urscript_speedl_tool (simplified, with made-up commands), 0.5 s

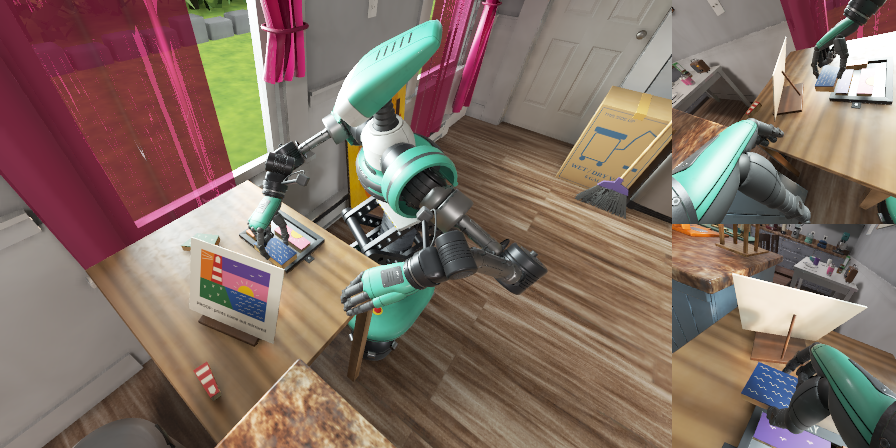R -139 641 551, 25 93 -26, -65 -4 -76, 32, tips 15 15 124, 15 79 125, 7 45 63, -10 43 56, -22 42 51. L 99 579 376, -2 98 21, 99 0 10, 96, tips 15 12 123, 21 -106 124, 4 -106 125, -13 -107 122, -28 -104 102. Base. Camera 1532, 2 70 71, 100 -3 0

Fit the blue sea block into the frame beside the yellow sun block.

right: speedl(in_tool([0.055, 0.011, 0.023, 0.05, 0.00, -0.11]), a=5)
right: rq_move(212)
right: set_thumb([0.000, 0.000, 0.000])
right: set_index([0.000, 0.000, 0.000])
right: set_middle([0.000, 0.000, 0.000])
right: set_ring([0.000, 0.000, 0.000])
right: set_little([0.000, 0.000, 0.000])
left: speedl(in_tool([0.000, 0.000, 0.000, 0.00, 0.00, 0.00]), a=5)
left: rq_move(0)
left: set_thumb([0.000, 0.000, 0.000])
left: set_index([0.000, 0.000, 0.000])
left: set_middle([0.000, 0.000, 0.000])
left: set_ring([0.000, 0.000, 0.000])
left: set_little([0.000, 0.000, 0.000])
set_base([-0.003, -0.003, -0.114])
